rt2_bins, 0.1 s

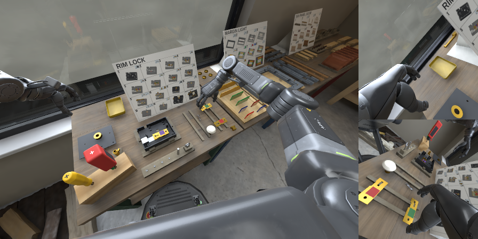R 535 -274 46, 0 1 -100, -29 96 1, 88, tips 15 -4 124, 24 98 126, 6 98 126, -10 40 66, -21 39 60. L 522 352 171, 0 0 -100, -100 1 0, 66, tips 15 -6 124, 23 -87 125, 7 -87 125, -10 -40 66, -21 -39 59. Base. Head -11 51. Camera 102 -15 556, 56 -13 -82, -20 -98 1

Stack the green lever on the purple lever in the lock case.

0 128 128 124 128 128 128 23 128 128 128 128 128 128 128 128 128 128 128 128 128 128 128 128 128 128 128 128 128 80 128 128 128 128 128 128 128 128 128 128 128 128 128 128 128 128 128 128 128 128
